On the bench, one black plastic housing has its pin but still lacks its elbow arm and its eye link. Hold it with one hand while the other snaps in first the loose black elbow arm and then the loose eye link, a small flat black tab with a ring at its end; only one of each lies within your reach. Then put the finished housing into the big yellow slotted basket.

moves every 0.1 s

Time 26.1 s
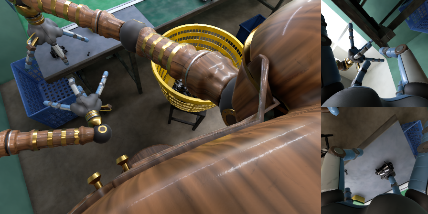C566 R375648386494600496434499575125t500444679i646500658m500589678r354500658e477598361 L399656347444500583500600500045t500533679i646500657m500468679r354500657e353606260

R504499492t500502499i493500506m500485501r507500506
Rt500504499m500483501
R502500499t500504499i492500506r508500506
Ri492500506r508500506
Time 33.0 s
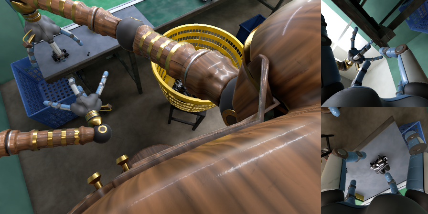C566 R372646388495600495434500575089t500456676i616500677m500564678r384500677e475595360 L399656347444500583500600500045t500533679i646500657m500468679r354500657e353606260

R489498513500501500500t500495502m500498500
R489498512i525500483m500493501r475500483
R489499512m500488500
R492504510m500488500
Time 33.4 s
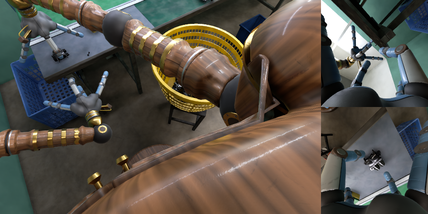C566 R367646393495600494435501576088t500450678i645500658m500557679r355500658e467587356 L399656347444500583500600500045t500533679i646500657m500468679r354500657e353606260

R494508507t500502500i501500499m500498500r499500499
R498510504t500505499i499500501m500495499r501500501
R500510501t500499500i501500499m500497500r499500499
R502509500t500501500i501500499m500494499r499500499
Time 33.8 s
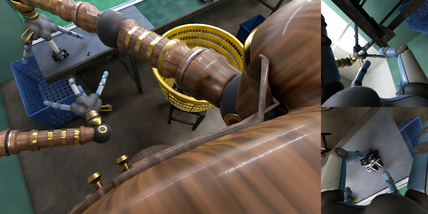C566 R366651395495600495435501576081t500452678i645500659m500552678r355500659e463585353 L399656347444500583500600500045t500533679i646500657m500468679r354500657e353606260

R502506499t500497501m500499501
R502502499i502500498m500499501r498500498
R502500499
Rt500503500i502500498m500497500r498500498
Rt500509500m500492500
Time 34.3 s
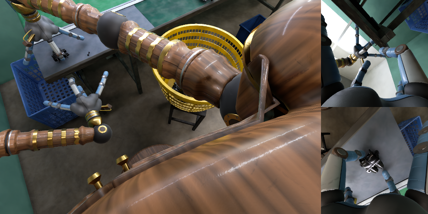C566 R365652395495600495435500576080t500450679i644500659m500550679r356500660e464586353 L399656347444500583500600500045t500533679i646500657m500468679r354500657e353606260

Rt500512500m500487500
Rt500512500m500487500
Rt500501500m500497499
Rt500505498i501500499m500493497r499500499
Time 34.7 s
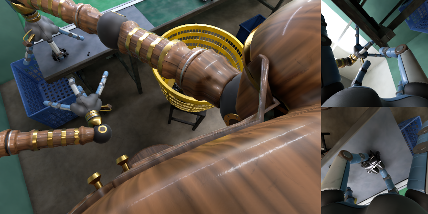C566 R365652395495600495435500576056t500462679i643500660m500539679r357500660e464586353 L399656347444500583500600500045t500533679i646500657m500468679r354500657e353606260

Rt500508497i497500502m500489496r503500502
Rt500510497i493500506m500487496r507500505
Ri492500506r508500506
Ri494500504m500487495r505500504
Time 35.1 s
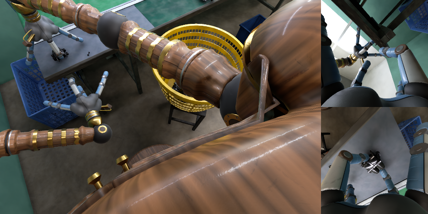C566 R365652395495600495435500576053t500464678i636500666m500537679r367500669e464586353 L399656347444500583500600500045t500533679i646500657m500468679r354500657e353606260

Ri495500503r502500501
Ri493500504
Ri492500505r501500500
Ri492500505r505500503
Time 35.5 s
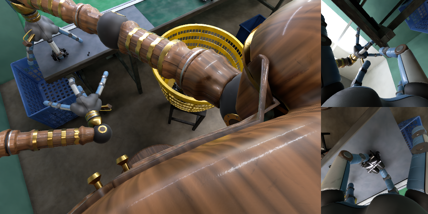C566 R365652395495600495435500576053t500464678i628500671m500537679r370500670e464586353 L399656347444500583500600500045t500533679i646500657m500468679r354500657e353606260

Ri493500504r507500504
R502500499
Rr505500502
Ri497500501r504500502
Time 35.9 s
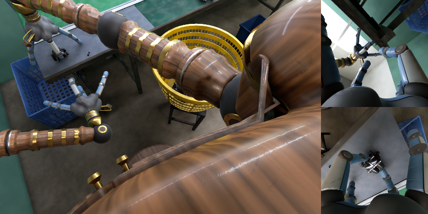C566 R365652395495600495435500576053t500464678i620500675m500537679r379500675e464586353 L399656348444500583500600500045t500533679i646500657m500468679r354500657e353606260

Rr504500502
Ri497500501r505500502
Ri497500501
R502496499
R502490499
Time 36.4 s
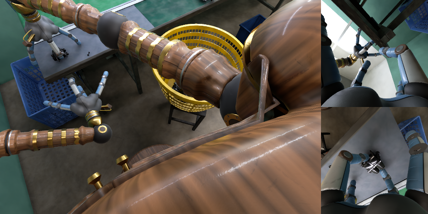C566 R365652395495600495435500576053t500464678i616500677m500537679r384500677e464586353 L399656348444500583500600500045t500533679i646500657m500468679r354500657e353606260

R504481496500498500500
R509473491500492500500
R516476483500485501500e519509516
R522488475500479501500e525518518
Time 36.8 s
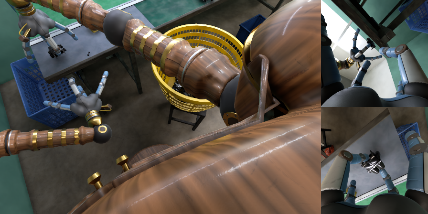C566 R369642391495600496426499568053t500464678i616500677m500537679r384500677e470588358 L399656348444500583500600500045t500533679i646500657m500468679r354500657e353606260

R526498471499474500500e526522514
R526500469499472500500e523522510
R525504470499474500500e520521507
R521513474499478499500e516519503
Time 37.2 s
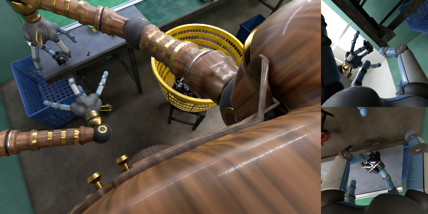C566 R379642378495600495406497535053t500464678i616500677m500537679r384500677e482599364 L399656347444500583500600500045t500533679i646500657m500468679r354500657e353606259

R516519481498484499500
R508519491
R503515498499498499500
R501511499
